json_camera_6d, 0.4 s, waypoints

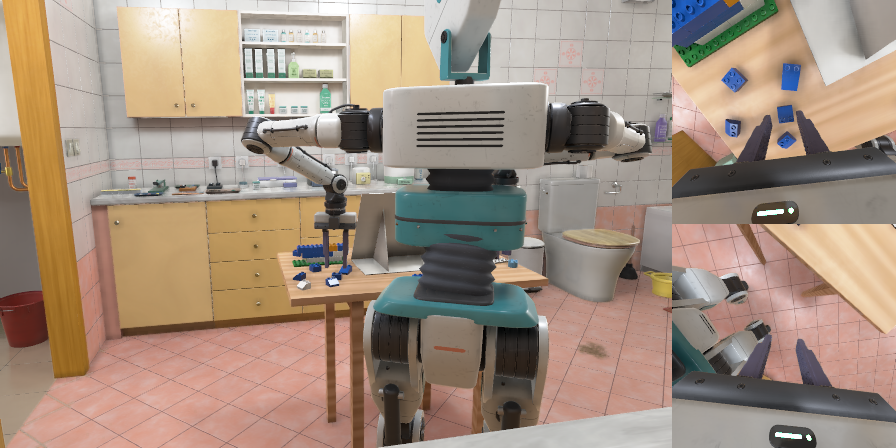R 441 76 1290, 1 98 19, 78 -13 61, 46. L 0 128 1547, 1 98 19, 99 2 -13, 46. Base. Camera 475, -1 -98 -19
{"right": {"position": [0.441, 0.076, 1.290], "rotation": [-0.629, -0.143, 0.765, 0.778, -0.134, 0.614], "gripper": 0.046}, "left": {"position": [0.000, 0.128, 1.547], "rotation": [0.133, -0.194, 0.972, 0.991, 0.016, -0.132], "gripper": 0.046}, "base": [0.000, 0.000, 0.000]}

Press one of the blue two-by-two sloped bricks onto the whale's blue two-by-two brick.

{"right": {"position": [0.441, 0.075, 1.289], "rotation": [-0.629, -0.143, 0.765, 0.778, -0.134, 0.614], "gripper": 0.046}, "left": {"position": [0.004, 0.156, 1.551], "rotation": [0.134, -0.194, 0.972, 0.991, 0.017, -0.133], "gripper": 0.046}, "base": [0.000, 0.000, 0.000]}
